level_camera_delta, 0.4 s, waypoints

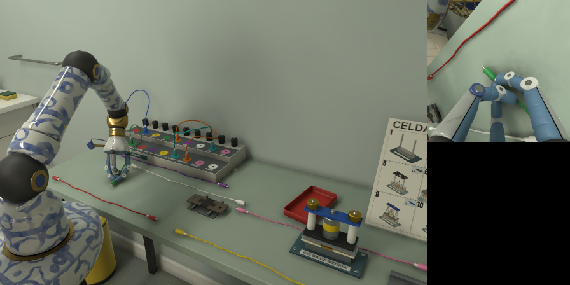R -375 613 1075, -3 85 -53, 6 53 85, 8, tips 0 21 117, 7 -1 142, -8 -1 142. Base. Camera 626, -2 41 91, 100 5 0

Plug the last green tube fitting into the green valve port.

R501496501500499500498t500500500i486500492m513500493 B500500500
